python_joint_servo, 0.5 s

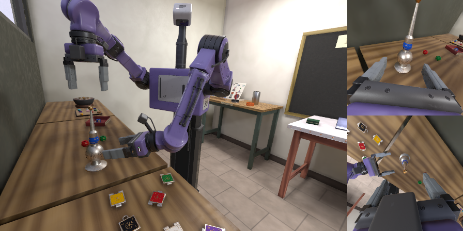R joints 128 7 57 54 97 115 156, 585 -72 291, 0 0 -100, 39 -92 0, 94. L joints 124 1 9 98 120 -70 44, 560 5 87, 30 -92 -26, -95 -32 0, 94. Torso joints 724. Base. Camera 913 399 343, -86 -43 -26, -46 89 4
right.servo_j([2.235, 0.121, 1.002, 0.941, 1.689, 2.014, 2.724])
right.gripper.move(0.094)
left.servo_j([2.163, 0.024, 0.157, 1.717, 2.092, -1.216, 0.766])
left.gripper.move(0.094)
torso.move(0.724)
base.move(0.000, 0.000, 0.000)

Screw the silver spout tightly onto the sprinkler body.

finish()
